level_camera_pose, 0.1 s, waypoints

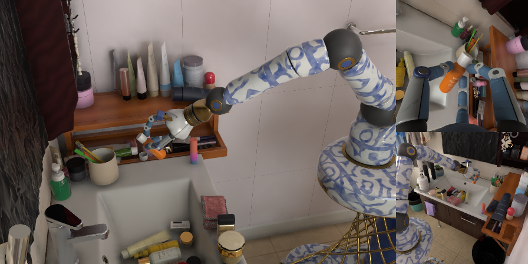R -139 672 1002, -78 60 16, 8 -16 98, 26, tips 0 -26 147, 15 10 144, -15 11 145. Camera 991, 0 54 84, 100 0 0
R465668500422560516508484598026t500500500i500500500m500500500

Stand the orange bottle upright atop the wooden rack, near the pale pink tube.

R463660512416545530524482595011t500514494i501492499m502488496
